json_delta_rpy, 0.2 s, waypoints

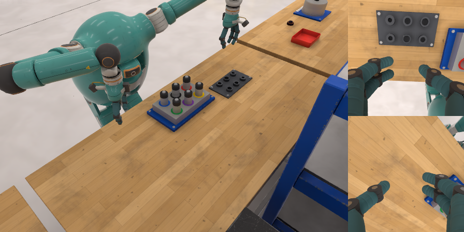R 430 -260 1056, -2 1 -100, -73 68 2, 52, tips 0 -35 145, 12 34 147, -12 34 147. L 419 374 1071, -1 0 -100, 3 -100 0, 40, tips 0 29 145, 12 -28 147, -12 -27 146. Base. Camera 1052 -603 1700, -52 50 -70, 71 71 -2

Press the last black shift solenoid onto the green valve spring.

{"right": {"position": {"x": -4.2, "y": -52.3, "z": 5.9}, "rotation": {"roll": -0.5, "pitch": -0.5, "yaw": 0.0}, "thumb": {"thumb_x": 0.0, "thumb_y": -0.2, "thumb_z": 0.0}, "index": {"index_x": 0.0, "index_y": -0.6, "index_z": 0.0}, "middle": {"middle_x": 0.0, "middle_y": 0.7, "middle_z": 0.0}}, "left": {"position": {"x": 0.0, "y": 0.2, "z": 0.0}, "rotation": {"roll": 0.1, "pitch": 0.0, "yaw": 0.0}, "grip": 0.32, "thumb": {"thumb_x": 0.0, "thumb_y": -0.3, "thumb_z": -0.4}, "index": {"index_x": 0.0, "index_y": -0.3, "index_z": 0.1}, "middle": {"middle_x": 0.0, "middle_y": -0.3, "middle_z": 0.1}}, "base": {"forward": -0.1, "left": 0.2, "turn_left": 0.0}}
